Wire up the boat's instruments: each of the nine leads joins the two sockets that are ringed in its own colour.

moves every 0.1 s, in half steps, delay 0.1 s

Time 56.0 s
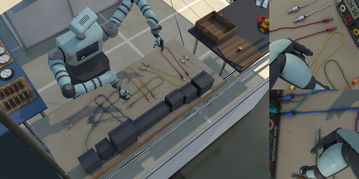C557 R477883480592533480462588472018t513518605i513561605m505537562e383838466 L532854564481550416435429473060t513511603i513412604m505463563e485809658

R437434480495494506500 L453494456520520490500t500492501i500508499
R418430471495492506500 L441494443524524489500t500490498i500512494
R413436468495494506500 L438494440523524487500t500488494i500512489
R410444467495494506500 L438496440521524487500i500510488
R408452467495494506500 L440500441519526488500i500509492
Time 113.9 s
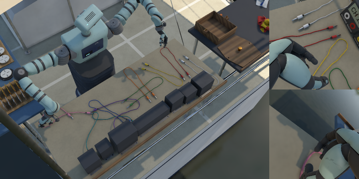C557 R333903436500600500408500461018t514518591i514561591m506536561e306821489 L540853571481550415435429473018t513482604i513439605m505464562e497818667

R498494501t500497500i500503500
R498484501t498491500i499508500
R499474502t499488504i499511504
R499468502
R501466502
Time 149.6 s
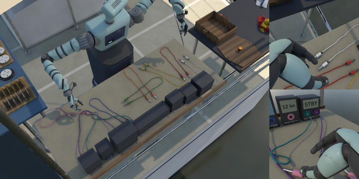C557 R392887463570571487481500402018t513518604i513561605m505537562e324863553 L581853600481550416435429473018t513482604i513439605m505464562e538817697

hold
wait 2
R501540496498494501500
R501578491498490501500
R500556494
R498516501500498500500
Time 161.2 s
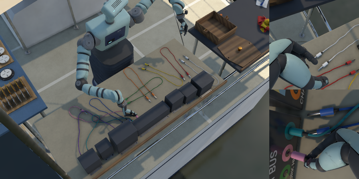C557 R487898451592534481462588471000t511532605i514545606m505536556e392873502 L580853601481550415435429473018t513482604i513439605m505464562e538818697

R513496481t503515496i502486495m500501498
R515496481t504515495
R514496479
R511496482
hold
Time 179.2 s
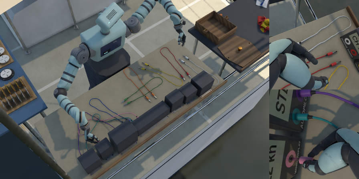C557 R424896403584541464447577464001t513529604i513549606m506537554e356875485 L574853574481550415435429473018t513482604i513439605m505464562e531817670

R511498495e508496493
R511498488499502498500e515498489
R511498488t502516494i503485494
R508498491t503518493i503483492
Rt503521492i504480491
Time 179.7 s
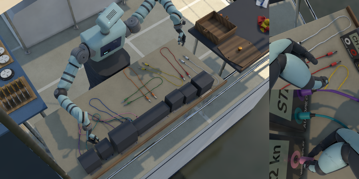C557 R427897401582539459446577465001t512529604i514549605m506537553e357874484 L574853574481550415435429473018t513482604i513439605m505464562e531817670

Rt504523490i504478489
Rt505525489i505477489
Rt504520492i504481492
Rt501507498i501493498
Rt500499500i500501500
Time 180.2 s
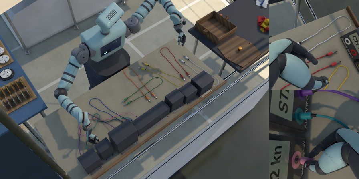C557 R427897401582539459446577465000t511530604i513548605m506537553e357874484 L574853574481550415435429473018t513482604i513439605m505464562e531817670

Rt500498500i500501500
Rt501498500i500502500
Rt501498500i500502500
Rt501495500i500505500m500500501
Ri500505499m500498503
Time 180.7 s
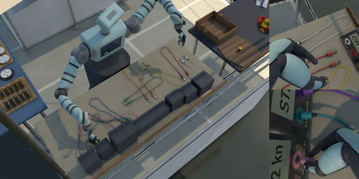C557 R427897400583539459447577465005t511527604i513551605m506537553e357874484 L574853574481550415435429473018t513482604i513439605m505464562e531817670

Rm500499506
Rt501499500i500502500
R499496502m500500505
R495498510503490503500m500500502
R489500518507482504500m500500502
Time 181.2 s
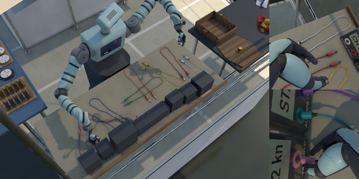C557 R427897401583539460447577465010t512523604i513556605m506536560e357874484 L574853574481550415435429473018t513482604i513439605m505464562e531817670

R487500521510478505500i499499500m500500502
R487498519508478506500
R491498511505486503500
R497498505m499501501
hold
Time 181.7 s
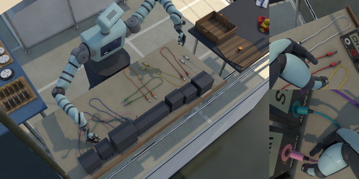C557 R425898405586545476450577462010t513523604i512556605m506536562e354871484 L574853574481550415435429473018t513482604i513439605m505464562e531817670

Rt500502500i500497500
Rt500505500i500495500
Ri501495500
R499498502t500504500i501495500
Rt500504500i501495500
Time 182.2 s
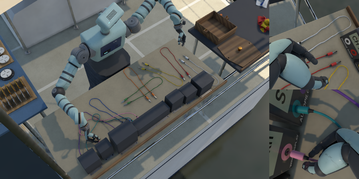C557 R425898405586545476450577462004t513527604i513551605m505537562e354871484 L574853574481550415435429473018t513482604i513439605m505464562e531817670

Rt500504500i500495500
Rt500504500i500495500
Rt500504500i500499500
Rt500504500
Rt500504499i501494498
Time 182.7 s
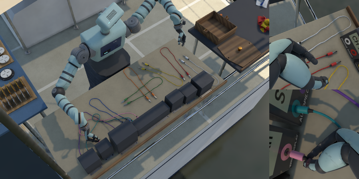C557 R425898406586545476450577462000t513531605i513548606m505537562e354871484 L574853574481550415435429473018t513482604i513439605m505464562e531817670

R498496501t500505498i501491498m501500497
hold
hold
R503496497t501506498i502492497m500500497
R508496491t501507498
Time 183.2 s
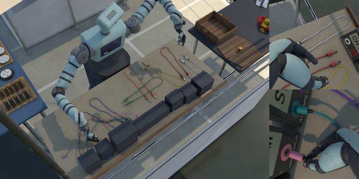C557 R425898405586545476450577462000t512531605i514546606m506537560e354871484 L574853574481550415435429473018t513482604i513439605m505464562e531817670

R511496488t501508498i501491497m500500497
R512498486t502509498i501490497m500500497
R514498483t503510497i502489496
R514498483t503511497i502487496m500500498
R514496485t503512496i502486495m500500498
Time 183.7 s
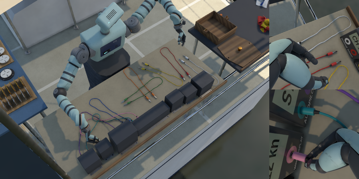C557 R427898402586545477450577462000t510532605i514546606m506537555e357871482 L574853574481550415435429473018t513482604i513439605m505464562e531817670

R512496486
R513496488m500501498
R512496490m500501499
R505496496t504506498i501492497m500500501
R499496504t504494500i500505499m500500505
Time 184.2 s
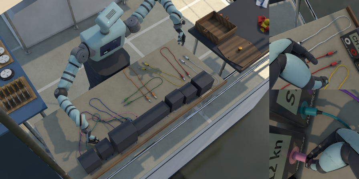C557 R427898402586545477449577462000t509533604i513546606m506538553e359870481 L573853574481550415435429473018t513482604i513439605m505464562e531817670

R498496507t503487500i499514499m500499509
Rt502486500i499515499
R495494506i499514499
Rt500495500i500505500
R495496506m499500501
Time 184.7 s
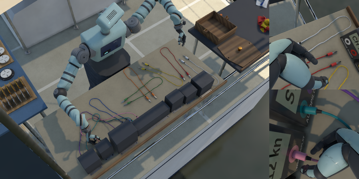C557 R427898402586545476450577462018t513519604i513561605m506537562e357870482 L574853574481550415435429473018t513482604i513439605m505464562e531817670

R494496506
R485490511
R473480515
R463464522e469486514
R456450526e462478518
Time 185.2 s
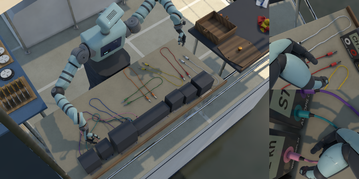C557 R423895405586545476449577462019t513517604i513561605m505537563e353869483 L574853574481550415435429473018t513482604i513439605m505464562e531817670

R456438528e459466517
R464434526e464462513
R480458517e481476506
R494484506e496492501
Re503500497
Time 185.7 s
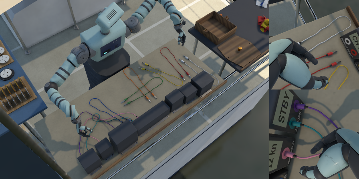C557 R414882411586545476449577462019t513517604i513561605m505537563e344861488 L574853574481550415435429473018t513482604i513439605m505464562e531817670

hold
R502496508500502500500
R520494531500516500500
R538494557500530500500
R550494575500534500500e504502499
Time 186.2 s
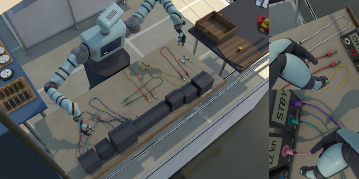C557 R417882415584545469446577466019t513517604i513561605m505537563e343861488 L574853574481550415435429473018t513482604i513439605m505464562e531817670

R558492580500534500500e514486485
R563494583500534500500e523464472
R563498583500534500500e536454462
R561500584502532499500e551454455
R562500586502530499500e573464451
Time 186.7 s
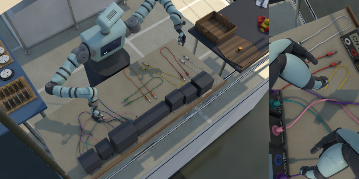C557 R433881436569544443438577485019t513517604i513561605m505537563e347855483 L574853574481550415435429473018t513482604i513439605m505464562e531817670

R564502587502530499500e594446446
R564502585502530501500e611422447
R559504582503530503500e624422456
R557504577502530508500e639440468
R553504570503526518500e645454483
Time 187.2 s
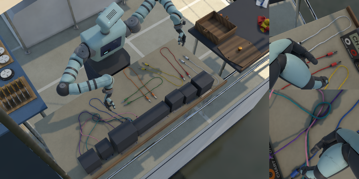C557 R450883458549545426436577504019t513517604i513561605m505537563e374838470 L574853574481550415435429473018t513482604i513439605m505464562e531817670

R548504563506524525500e642458498
R545504557506524527500e634464513
R542504556508522527500e623470525
R539506553508522527500e612476532
R538508549510522526500e602484538
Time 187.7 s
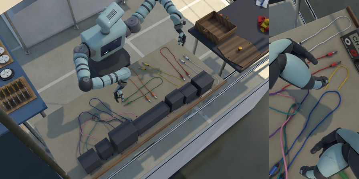C557 R462886475519557420423559523019t513518604i513561605m505537563e411827471 L574853574481550415435429473018t513482604i513439605m505464562e531817670

R537510545512524526500e590490541
R534510544511524524500
R531514541513522523500
R528514535515522523500
R524516530515522523500
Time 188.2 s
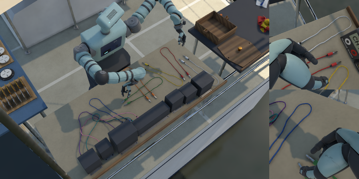C557 R471890487486566426419535547019t513518604i513561605m505537563e435826482 L574853574481550415435429473018t513482604i513439605m505464562e531817670

R521516527515522523500
R518518524517522520500
R514520519517522520500e542520541
R508520512519522519500e540518542
R507518508518522518500e536520541
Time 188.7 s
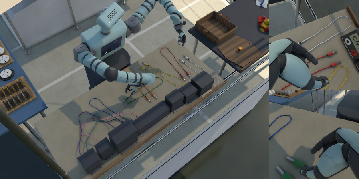C557 R476896494456570443427509568019t513518604i513561605m505537563e449832493 L574853574481550415435429473018t513482604i513439605m505464562e531817670

R501510504511512509500e522516525
R498502501e507506510
hold
hold
hold
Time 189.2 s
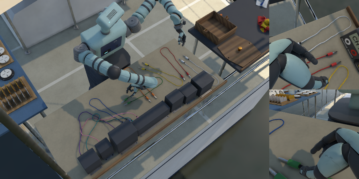C557 R477898495448571452432500573019t513517604i513561605m505537563e453835498 L574853574481550415435429473018t513482604i513439605m505464562e531817670

hold
hold
R494496500
hold
R496498501500502500500
R496498501
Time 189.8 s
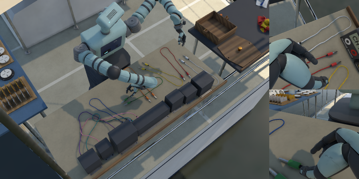C557 R476898495448571452432500573019t513517604i513561605m505537563e453834497 L574853574481550415435429473018t513482604i513439605m505464562e531817670

hold
R492504494500502500500t500505500i500496500
R482518482501506498500
R476526478501508498500t500505500i500496500
R477524480501506498500t500504500i500496500
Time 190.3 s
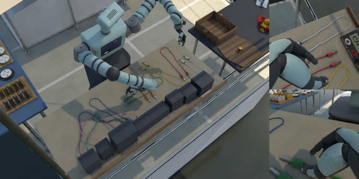C557 R474901492447571454435500576013t513521604i513558605m505537563e452836496 L574853574481550415435429473018t513482604i513439605m505464562e531817670

R481518487501504498500m500500499
R484514490t500506498i500493498m501500498
R488508493t500499500i500499500m501500500
Rt500503499i500497499
Rt500506499i501494499m500500498
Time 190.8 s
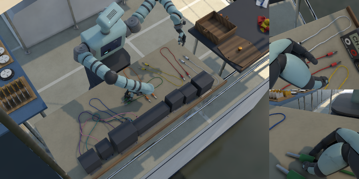C557 R471905489446572456437500578006t514526604i513553604m506536562e448840492 L574853574481550415435429473018t513482604i513439605m505464562e531817670

R496500499t500508498i501492498
hold
Rt500508498i501493498m500500497
hold
Rm500500497
Ri501493498m500500497
hold
R496496501
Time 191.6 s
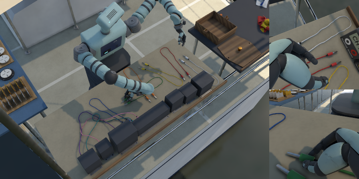C557 R471906489446572456437500577002t514529604i514551604m506537556e448840491 L574853574481550415435429473018t513482604i513439605m505464562e531817670

R496482501t499508498i501492498m500500498
R498464501498498499500t499506498i500494498
R504448505491492492500t500503499i500497499m500501499
R509440510483484484500t500502499i500498499m500501500
R512454511480480481500m500500501
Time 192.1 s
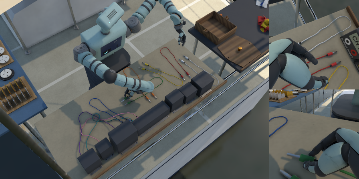C557 R472899489450572452435504576003t513528604i513551605m506537553e447834491 L574853574481550415435429473018t513482604i513439605m505464562e531817670

R514472510479480479500m500500502
R518484511480480477500t501503500
R521490513480480477500
R521492513483480478500
R521490514484480476500
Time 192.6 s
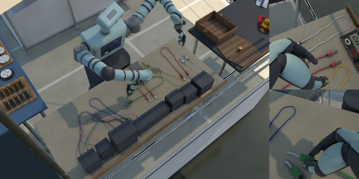C557 R478892491476568431425532558004t513528604i513551604m506537555e445826490 L574853574481550415435429473018t513482604i513439605m505464562e531817670

R524492516484480476500
R524494516484480476500e502502501
R526494515485480473500e502504499
R527494515487480472500e500502500
R529494514489480472500
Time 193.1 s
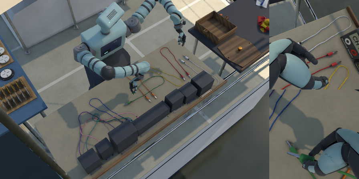C557 R486890495506559419427557537004t513528604i513551604m506537555e445825490 L574853574481550415435429473018t513482604i513439605m505464562e531817670

R530496516489478472500
R530498516490478474500
R532498515491480471500
R532500515493480471500
R534500515496478472500e502502501
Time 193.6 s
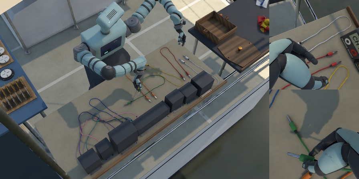C557 R496889499536545418440578516004t513528604i513551604m506537555e445826490 L574853574481550415435429473018t513482604i513439605m505464562e531817670

R540498515497476476500e506496506
R547498517497472484500t501504499m500500501e510492512
R555502517500468492500e516496518
R562504517499464496500t501505498i501495499e515502516
R562504512499464498500t501506498i501494499m500500499e511514509
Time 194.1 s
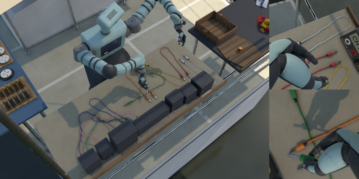C557 R510890504562534429453588501003t513528604i513551604m506537556e448824493 L574853574481550415435429473018t513482604i513439605m505464562e531817670

R561506508500464500500t501506498i501493498m500500498
R560510505500462500500t501507498i501492498
R558512499500462500500t501508497i501491497m500500498
R555512494500462500500
R553514488499462498500t501509497m500501499
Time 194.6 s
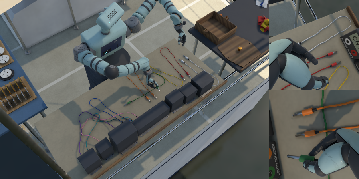C557 R529893507582534454455588485002t513529604i513551605m506537554e450830494 L574853574481550415435429473018t513482604i513439605m505464562e531817670

R549518481499464498500
R542518474500466500500
R534510469500478500500
R524502468
R511498480
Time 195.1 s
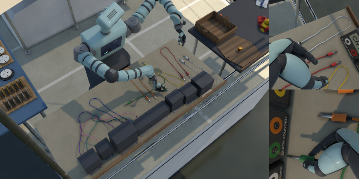C557 R543898502592534481462588472003t513529603i513551605m506538553e449837493 L574853574481550415435429473018t513482604i513439605m505464562e531817670

Rt501507498i501493498
Rt501504499i501496499
Rt500503500i500497500m500499501
R498496499i500497499m500499502
R497496490
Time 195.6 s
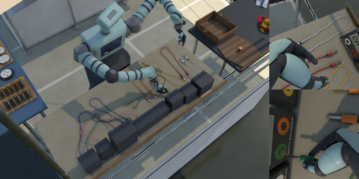C557 R544898499592533481462588472003t513528604i513551605m506538553e449838493 L574853574481550415435429473018t513482604i513439605m505464562e531817670

R497496482t501504499i501495499m499500502
R499496484
R503496489
R505496490
R505496490
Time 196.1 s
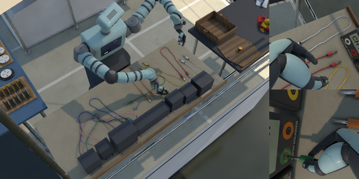C557 R545898496592533481462588472003t513528604i513551606m505537556e449839492 L574853574481550415435429473018t513482604i513439605m505464562e531817670

hold
hold
hold
hold
R498496501
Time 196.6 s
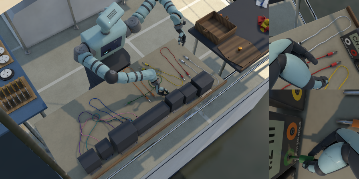C557 R546898494592533481462588472003t513528604i513551606m505537556e449839492 L574853574481550415435429473018t513482604i513439605m505464562e531817670

R501496502502504501500t502507498i501492497
R501492504505512503500t502511497i502488496m500500499
R504492501506514505500t502512496m500500498
R507492496503510503500
R507494489
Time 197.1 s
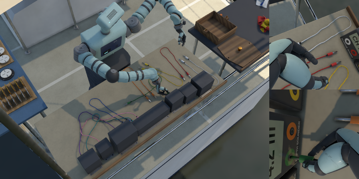C557 R547897494590536476459588477002t514529604i514550605m505537555e451839495 L574853574481550415435429473018t513482604i513439605m505464562e531817670

R508496485t502512496i502487495m500500499
R508496485t503515495i502484494
R505496488t504517493i502482492
Rt505519492i503479491
Rt505522490i505477489
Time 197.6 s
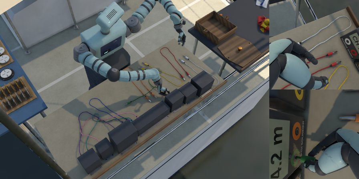C557 R549897492589537474457588478001t512530604i513550605m505537553e453840497 L574853574481550415435429473018t513482604i513439605m505464562e531817670

Rt505524489i505475488
Rt503513495i503486494
Rt500501500i500499500
Rt500499500i499501500
Rt500498500i499501500
Rt501498500i500501500
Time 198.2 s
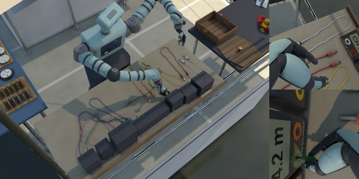C557 R549897492589537474458588478002t511530604i513552606m505537553e453840497 L574853574481550415435429473018t513482604i513439605m505464562e531817670

Rt501497500i500502500
Rt501497500i500503500
hold
Rt500498500m500499504
Rt500498501
